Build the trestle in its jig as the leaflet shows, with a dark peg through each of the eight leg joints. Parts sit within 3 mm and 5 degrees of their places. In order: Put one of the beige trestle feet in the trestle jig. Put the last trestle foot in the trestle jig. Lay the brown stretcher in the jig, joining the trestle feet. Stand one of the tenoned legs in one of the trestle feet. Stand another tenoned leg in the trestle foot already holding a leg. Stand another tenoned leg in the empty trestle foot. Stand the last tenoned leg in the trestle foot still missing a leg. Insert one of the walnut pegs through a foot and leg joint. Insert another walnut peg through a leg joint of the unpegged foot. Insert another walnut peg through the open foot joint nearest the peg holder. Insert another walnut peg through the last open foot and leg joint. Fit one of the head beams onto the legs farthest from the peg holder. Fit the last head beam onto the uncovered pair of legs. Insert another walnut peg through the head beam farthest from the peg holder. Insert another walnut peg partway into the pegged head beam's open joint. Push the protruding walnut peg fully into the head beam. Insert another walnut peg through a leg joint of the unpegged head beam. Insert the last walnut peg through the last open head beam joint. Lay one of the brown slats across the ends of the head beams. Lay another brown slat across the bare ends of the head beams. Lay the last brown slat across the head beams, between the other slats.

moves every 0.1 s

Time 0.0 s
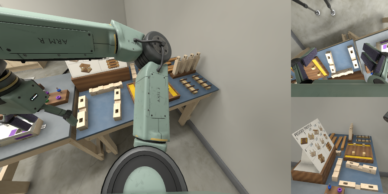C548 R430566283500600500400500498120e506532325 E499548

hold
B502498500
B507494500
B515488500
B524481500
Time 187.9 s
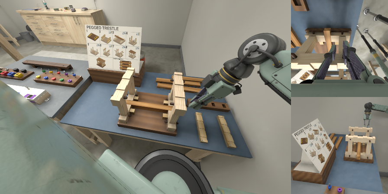C549 R555583315470595506482500402020e593544225 E531549

hold
R499501500
hold
R500500500
hold
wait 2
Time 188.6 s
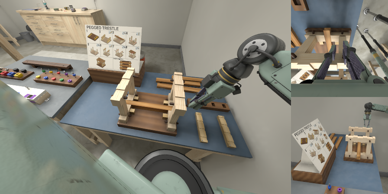C549 R555583315470595506482500402020e593544225 E531549

R502493500
R504486500
R500478502
R493473507
R479471519e496480527
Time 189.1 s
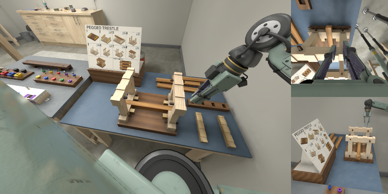C549 R554573317470595506482500402020e592540227 E531549

R467474532e501489546
R457483541e503497561
R453492545e500502566
R450499547e495502568
R450503547e490505567
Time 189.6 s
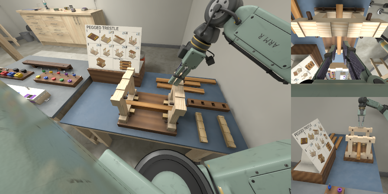C549 R531567338470595505483499402020e591537257 E531549

R450507546e484501562
R450511546e479500559
R452514546e477509560
R455518544e476513555
R462524537e478511543
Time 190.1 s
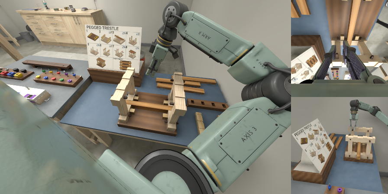C549 R506573361470595504483499401020e580540288 E531549

R471527528e484509529
R482526517
R492521509
R499512503
R501504500
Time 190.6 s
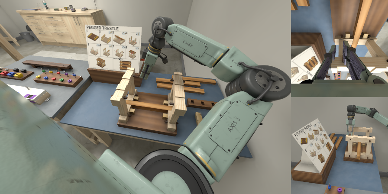C549 R499583368470595505483500402020e576544297 E531549

hold
hold
R496500501
R492499502
R490499502
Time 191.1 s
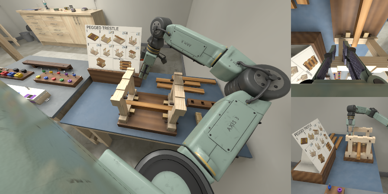C549 R497583368470595505483500402020e575544298 E531549

R490499502
R491500502
R493500501
R496500501
hold
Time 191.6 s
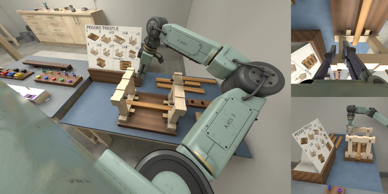C549 R494583369470595505482500402020e573543300 E531549

hold
hold
R508489502
R518478506500500499538
R536473513500501499500
R552477518
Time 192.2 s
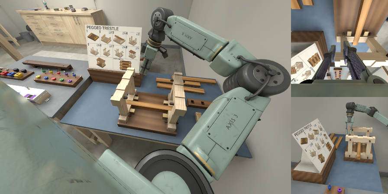C549 R502576371470595506482500402026e573541299 E531549

R562482521499501499500
R563486522499501498500
R564489523
R564493523500501498500
R566501523500501498500
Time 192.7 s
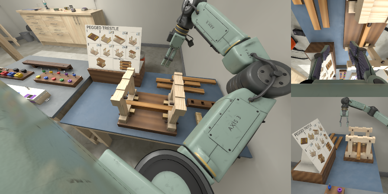C549 R534568383472596505481499402058e574540298 E531549

R565509523500501497500
R561522521
R556534520
R547548517501501498500
R537557514
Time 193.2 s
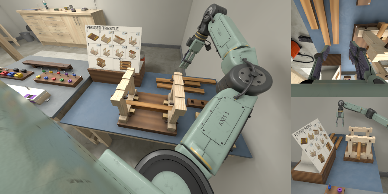C549 R564581393474596505479499402058e572548303 E531549

R525563509500500498500
R518567507500500498500
R511562504
R506551502
R502538501
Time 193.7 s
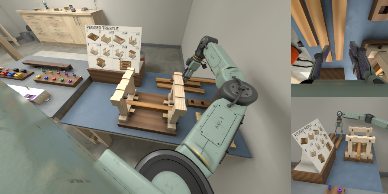C549 R573612396476597505479500402058e576563304 E531549

R500525501
R500512500
hold
hold
hold
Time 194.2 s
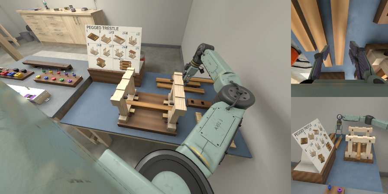C549 R573618396476597505479500402058e577566303 E531549

R500512500
R500523500e502515500
R500532500
R500532500
R500526500
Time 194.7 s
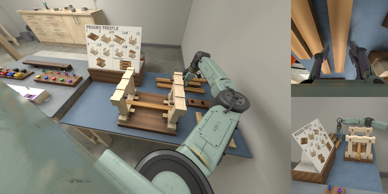C549 R573631396476597505479500402058e578572303 E531549

R500517500500500500476
R500508500
hold
hold
hold
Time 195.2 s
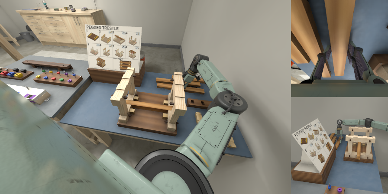C549 R573634396476597505479500402046e578574303 E531549

hold
hold
hold
R500497500
R500486500
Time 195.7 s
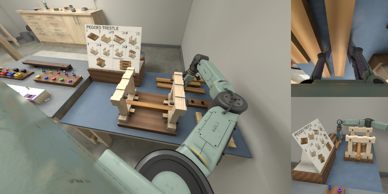C549 R573633396476597505479500402045e578574303 E531549

R499471500
R499453499
R498440498
R496430496
R493432493
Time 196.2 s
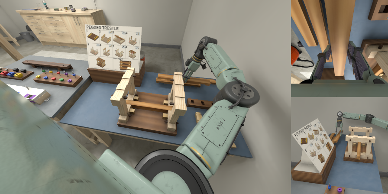C549 R571606395476597505479500402045e577562303 E531549

R490432489
R488435485
R483437480
R477443475
R470451467500499501500
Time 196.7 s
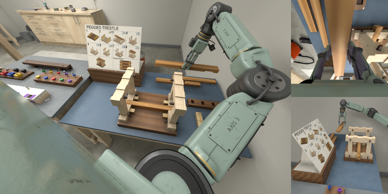C549 R563574385476597506479501402045e576545297 E531549

R465462460
R459473454e517488466
R456482451499499501500
R456488450499499502500
R455489449499499502500
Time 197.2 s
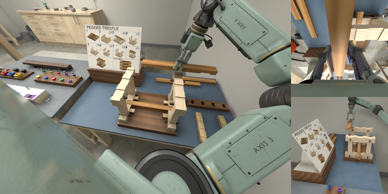C549 R541563360476597506480501402045e584538280 E531549

R455489448
R455490449499499501500
R454493449499498502500e504493478
R455495450e503495482
R455500450e503496483
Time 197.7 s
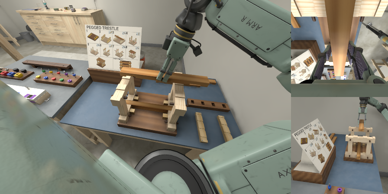C549 R518559334475597505482501402045e586532266 E531549

R457505453e501495485
R465515461e503500489
R476522473
R487523486
R495519495500499501500
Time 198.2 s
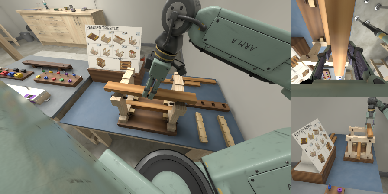C549 R504568319474596505482500402045e587532261 E531549

R499511499
hold
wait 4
R500500500
hold
R500502500
